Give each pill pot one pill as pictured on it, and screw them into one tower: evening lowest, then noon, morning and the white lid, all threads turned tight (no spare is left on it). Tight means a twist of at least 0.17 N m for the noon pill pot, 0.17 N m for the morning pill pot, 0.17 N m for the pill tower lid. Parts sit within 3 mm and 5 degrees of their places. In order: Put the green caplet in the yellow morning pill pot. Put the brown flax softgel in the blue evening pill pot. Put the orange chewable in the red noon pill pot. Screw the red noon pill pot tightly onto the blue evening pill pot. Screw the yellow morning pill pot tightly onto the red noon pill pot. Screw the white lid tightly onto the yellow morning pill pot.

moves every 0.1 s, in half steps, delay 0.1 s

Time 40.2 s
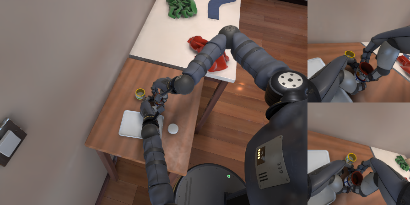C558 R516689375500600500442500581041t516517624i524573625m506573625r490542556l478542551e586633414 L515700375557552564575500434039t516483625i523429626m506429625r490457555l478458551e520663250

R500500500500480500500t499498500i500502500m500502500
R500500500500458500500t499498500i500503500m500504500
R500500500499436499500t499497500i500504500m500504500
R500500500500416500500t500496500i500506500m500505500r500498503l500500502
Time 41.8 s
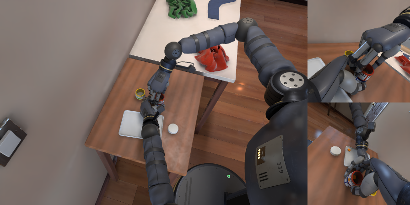C558 R516689375501600500462501408054t515512624i524581625m506581625r490540566l478539560e597627417 L515701375557552564575500434039t515483625i523429626m507429625r490457555l478458551e521663250

R499500499499392501500e413514479
R500500500500392500500
R501500499501392499500
R501500499501406499500
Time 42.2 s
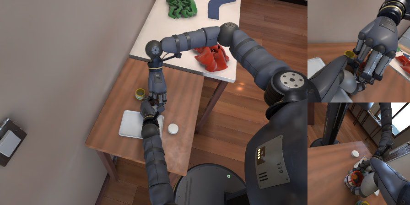C558 R516689375500600500539500408054t515512624i524581625m506581625r490540566l478539560e579630412 L515701375557552564575500434039t515483625i524429626m507429625r490457555l478458551e520663250

R500500500501430499500e447500475
R500500503503456500500
hold
R500502500500496500500
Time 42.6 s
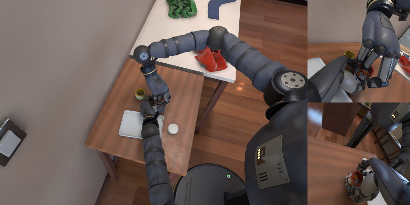C558 R516689375500600500569500427054t515512624i524581625m506581625r490540566l478539560e571630409 L515701375557552564575500434039t515483625i524429626m507429625r490457555l478458551e520663250

hold
R501500499
Rt500505500i500495500m500495500
R500500500500502500500
R500500500500504500500t500505500i500495500m500495500
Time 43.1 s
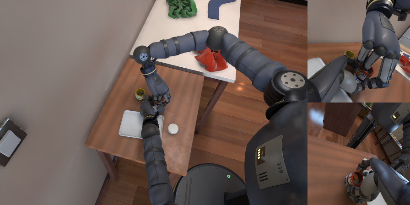C558 R516689375500600500569500427049t515515624i524578625m506578625r490540566l478539560e571631409 L515701375557552564575500434039t515483625i524429626m507429625r490457555l478458551e520663250

Rt500504500i500495500m500495500
R500500500500504500500t499500500i500495500m500495500
R500500500500506500500t500501500i500499500m500499500
R500500500500520500500t501508499i499498500m500498499r500500499l501500499
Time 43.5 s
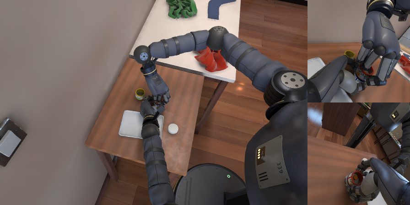C558 R516689375500600500566500425043t515516625i524574626m506574626r490540566l478539560e572631409 L515701375557552564575500434039t515483625i524429626m507429625r490457555l478458551e520663250

R500500500500544500500t502515497i499495499m500495498r500500497l501500497
R500500500500570500500t502518497i499492499m500492498
R500500500500592500500i499492498r500500497l501500497e571490530
R500500500500606500500t501518497i499490498m500491498r500500497
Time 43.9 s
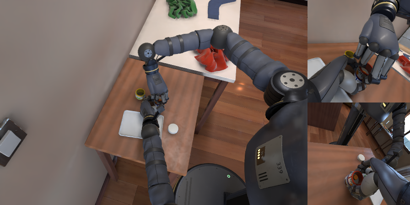C558 R516690375500600500533500406041t515519624i524574626m506574625r490540563l479539557e582630413 L515700375557552564575500433039t515483625i524429626m507429625r490457555l478458551e520663250

R500500500500610500500l501500498
R500500500501608501500r500500497l500500498
R500500500501602501500
R500500500499596501500r500501497l500500498
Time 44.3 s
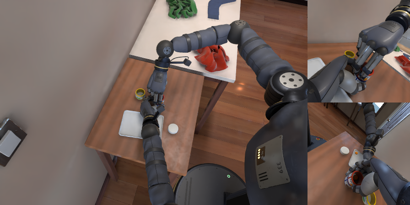C558 R516690375501600501465501406040t515519624i524574625m507574625r490540560l479539555e596628417 L515701375557552564575500433039t515483625i524429626m507429625r490457555l478458551e520663250

R500502500499584501500
R500502500500576500500
R500500500500572500500t502518496r500501499l500501499
R500500500500572500500 Lt504463488
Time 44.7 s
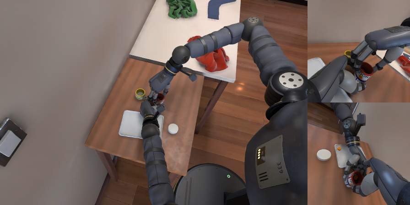C558 R516690375501600500416501446040t515519624i524574625m507574625r490541558l479539553e607625419 L515700375557552564575500433039t515483625i524429626m507428625r490457555l478458551e520663250

R500502500500572500500
R500502500500574500500r500501499l500501499
R497500500500582500500
R497500500500592500500e449518496
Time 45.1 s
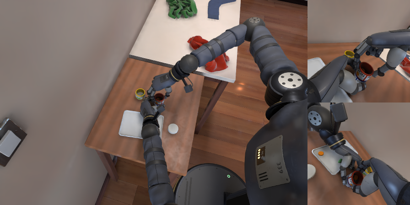C558 R517690375501600500400501502040t515519624i524574625m507574625r490542557l478541551e606627418 L515701375557552564575500433039t515483624i524429626m507429625r490457555l478458551e520663250

R497500500501600501500r499501499l500501499
R499500501503606500500e404528483
R499500501501592499500
R499500501501568499500
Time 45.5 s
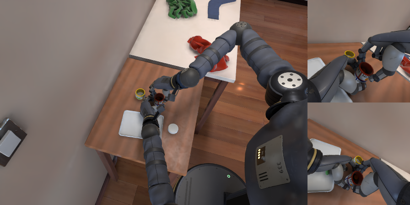C558 R516690375500600500427500568040t515519624i524574625m507574625r490543556l478542550e590632415 L515700375557552564575500433039t516483624i524429626m507429625r490457555l478458551e521663250

R500500500501538499500
R500500500501516499500
hold
hold
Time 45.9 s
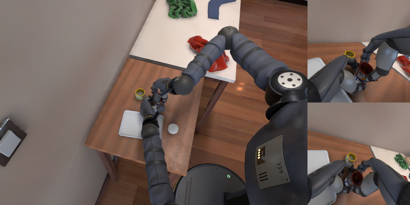C558 R516690375500600500445500584040t515519624i524574625m507574625r490543555l478542550e584634414 L515701375557552564575500433039t516483624i524429626m507429625r490457555l478458551e521663250

R500500500500496500500t502512498i499494499m499494498
R500500500500494500500t500503500i500499500m500499500
R500500500500490500500t500499500i500501500m500501500
R500500500500480500500t500498500i500503500m501503500
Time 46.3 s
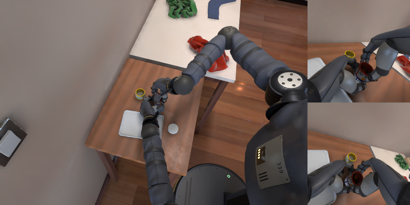C558 R516690375500600500443500582042t515517625i524574625m506574625r490543555l478542550e586634414 L515701375557552564575500433039t516483624i524429626m507429625r490457555l478458551e521663250

R500500500500458500500t500497500i500504500m500504500
R500500500500436500500t500495500i500505500m500506500r500500501l500500501
R500500500500416500500t500496500r500499504l501498504
R500500500500402500500t500498500r501497505l501497504
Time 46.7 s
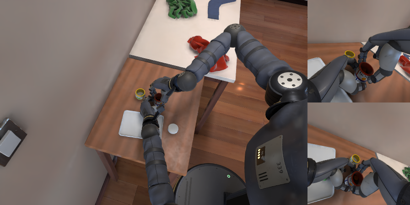C558 R516690375500600500418500557052t515513625i524579625m506580625r490542556l478542551e597630417 L515701375557552564575500433039t516483624i524429626m507429625r490457555l478458551e521663250

R501500501500404500500i500501500r500498506l501499503
R503500500497412500500l500500502
R501500499497420500500t500501500r500500502l500500502
R500500500499424501500r500500502
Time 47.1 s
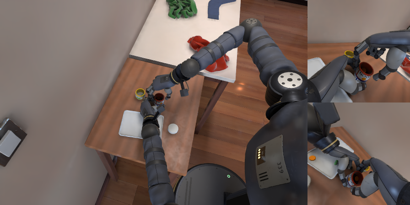C558 R516690375501600500400501492054t515512625i524581625m506581625r490540563l478540556e608626418 L515701375557552564575500433039t516483624i524429626m507429625r490457555l478458551e521663250

R499500501499428501500r500500502l501500502
R497500500500428500500r500500502
R499500499500424500500r500500502l500500502e473502500
R500500497500422500500l500500502
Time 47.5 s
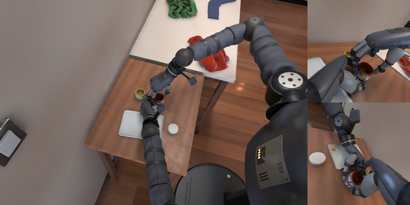C558 R516690375501600501418501443053t515513625i524581625m506581625r490540565l479540558e606626418 L515701375557551564575500434039t516483624i524429626m507429625r490457555l478458551e521663250

R499498499499414501500
R501500499499402499500
R501500499499394499500e416514485
R500500497500392500500
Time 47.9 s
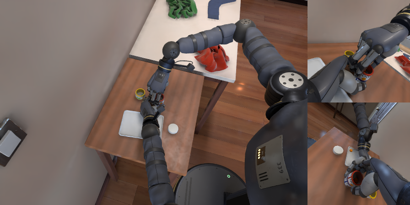C558 R516690375500600500471500404054t515513625i524581625m506581625r490540566l478540559e593629417 L515701375557552564575500434039t516483624i524429626m507429625r490457555l478458551e520663250

R499498499500392500500
R501500499500392500500
R500500500500404500500e425500469
R500500500501428499500
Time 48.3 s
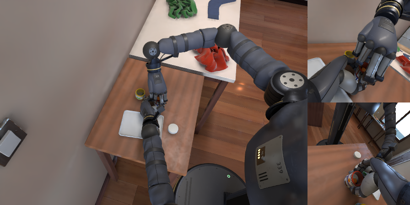C558 R516690375500600499547499412054t515513625i524581625m506581625r490540566l478540559e575631410 L515701375557552564575500434039t516483624i524429626m507429625r490457555l478458551e520663250

R501500501503456500500
hold
hold
hold
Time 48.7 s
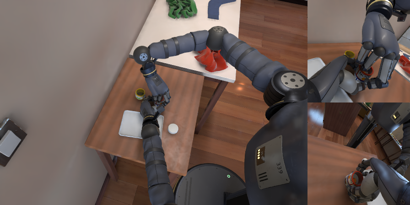C558 R516690375500600500569500427054t515513625i524581625m506581625r490540566l478540559e571630409 L515701375557552564575500433039t516483624i524429626m507429625r490457555l478458551e520663250

hold
Rt500505500i500495500m500495500
R500500500500502500500
R500500500500504500500t500505500i500495500m500495500
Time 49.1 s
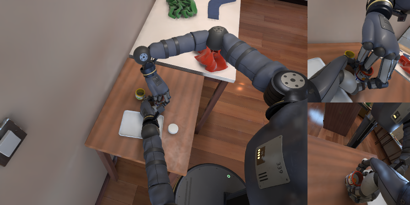C558 R516690375500600500569500427048t515515625i524578625m506578625r490540566l478540559e571630409 L515701375557552564575500434039t516483624i524429626m507429625r490457555l478458551e520663250

Rt500504500i500495500m500495500
R500500500500504500500t500499500i500495500m500495500
R500500500500510500500t500501500i500499500m500499500
R500500500500532500500t501513498i499495499m500496499r500500499l501500499 Lt502463488
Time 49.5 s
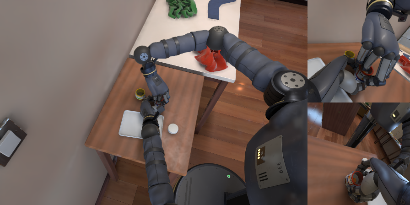C558 R516690375500600500566500425043t515516625i524574626m506574626r490540566l478540559e572631409 L515701375557552564575500434039t516483624i524429626m507429625r490457555l478458551e520663250

R500500500500558500500t502526494i499490498m500490497r500500497l501500497
R499500501500582500500t503532491i498485497m499486495
R500500500500598500500i498485496m499485495r500500497l501500497
R500500500500604500500t503531491i498482496m499483495r500500497e587484529
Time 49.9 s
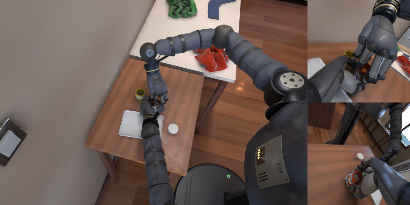C558 R516690375500600500524500403039t515520624i524574625m506574625r490540563l479540557e584631414 L515700375557552564575500433039t516483624i524429626m507429625r490457555l478458551e520663250

R500500500500606500500r500500497l500500498
R500500500499604501500i498483496r500500497l500500498
R500500500499602501500
R499500501500590500500t504532490r500501497l500501498
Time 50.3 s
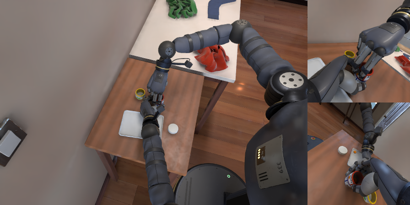C558 R516690375501600500450501413039t515519624i525573625m506573625r490540560l479540554e602627418 L515701375557552564575500433039t516483624i524429626m507429625r490457555l478458551e520663250

R499500501500578500500
R499500499500572500500
R499500499500572500500r500501499l500501499
R500500500500572500500
